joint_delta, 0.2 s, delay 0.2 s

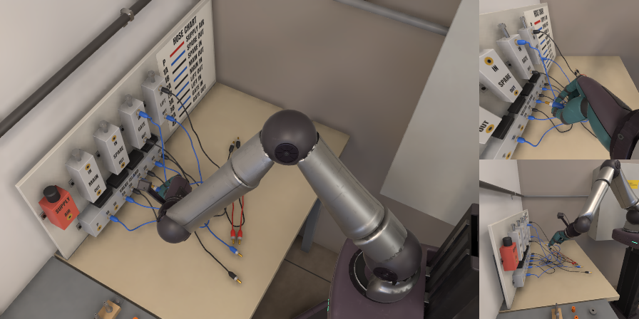R joints 9 45 21 98 91 -64 10, 631 -102 209, 66 -21 -72, -30 -95 0, 3, tips 16 35 124, 16 59 125, 7 45 64, -10 43 57, -21 41 52. Torso joints 789. Base. Camera 245 507 1280, 16 -57 -80, -96 -27 0

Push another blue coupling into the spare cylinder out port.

R536600490312495566336497t502514496i502486495m500500499r500500499l500501499 B500500500
